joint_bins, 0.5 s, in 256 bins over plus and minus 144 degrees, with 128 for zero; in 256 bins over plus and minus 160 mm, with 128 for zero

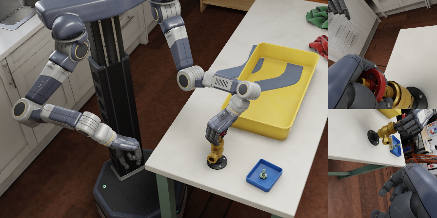R joints 71 57 -85 101 80 -64 -63, 480 -216 176, 33 -6 -94, 19 98 0, 15, tips 15 26 124, 15 68 126, 7 43 74, -10 40 66, -21 39 60. L joints -6 48 19 58 23 -115 -101, 533 133 145, 1 0 -100, 23 97 0, 20, tips 16 -31 123, 21 -66 124, 4 -66 123, -13 -64 122, -28 -66 110. Torso joints 676. Base. Camera 1486 -620 1405, -65 36 -67, 54 84 -7

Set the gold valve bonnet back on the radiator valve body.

128 128 128 128 128 128 128 39 128 128 128 128 128 128 128 128 128 128 128 128 128 128 128 133 126 118 129 137 131 134 78 128 148 133 129 113 131 128 119 130 128 124 128 128 123 128 128 128 128 128
